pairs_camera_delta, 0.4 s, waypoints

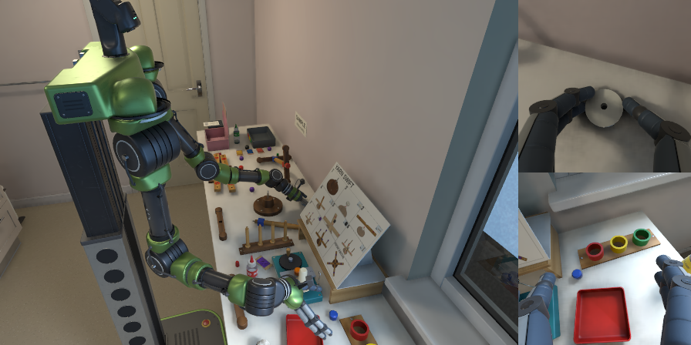R 179 397 935, 78 55 31, -3 52 -86, 126, tips 0 -75 146, 12 74 147, -12 74 147. L 240 143 1655, 62 35 71, 50 53 -69, 41, tips 0 32 146, 12 -21 147, -12 -31 147. Base. Camera 996, -2 -86 -51

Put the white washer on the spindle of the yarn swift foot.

R: position x=+1 y=+0 z=+0 rotation rx=+0.3 ry=-0.6 rz=+0.0 index index_x=+0 index_y=+0 index_z=+0 | L: position x=+0 y=+1 z=+0 grip=-5 thumb thumb_x=+0 thumb_y=-1 thumb_z=-1 index index_x=+0 index_y=+9 index_z=+0 middle middle_x=+0 middle_y=+1 middle_z=+0
